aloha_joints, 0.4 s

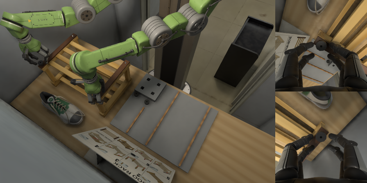R joints 27 38 23 48 126 140 149, 587 -459 216, 0 0 -100, 64 -77 0, 41, tips 18 -28 147, 18 28 147, -18 27 147, -18 -27 147. L joints -27 29 53 16 137 122 -163, 585 -56 217, 0 1 -100, -84 -54 0, 40, tips 19 28 147, 18 -28 146, -18 -27 147, -18 27 146. Torso joints 825. Base. Camera 822 372 1024, -38 -31 -87, -57 82 -4
[-0.468, 0.512, 0.933, 0.280, 2.399, 2.135, -2.842, 0.32, 0.019, 0.028, 0.147, 0.018, -0.028, 0.146, -0.018, -0.027, 0.147, -0.018, 0.027, 0.146, 0.477, 0.656, 0.399, 0.846, 2.204, 2.441, 2.599, 0.32, 0.018, -0.028, 0.147, 0.018, 0.028, 0.147, -0.018, 0.027, 0.147, -0.018, -0.027, 0.147, 0.825, 0.000, 0.000, 0.000]

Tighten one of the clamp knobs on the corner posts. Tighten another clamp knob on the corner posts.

[-0.481, 0.503, 0.889, 0.366, 2.363, 2.190, -2.417, 0.32, 0.019, 0.029, 0.147, 0.018, -0.028, 0.146, -0.018, -0.027, 0.147, -0.018, 0.027, 0.146, 0.478, 0.686, 0.414, 0.764, 2.249, 2.379, 2.191, 0.33, 0.018, -0.029, 0.147, 0.018, 0.028, 0.147, -0.018, 0.028, 0.147, -0.018, -0.028, 0.147, 0.825, 0.000, 0.000, 0.000]
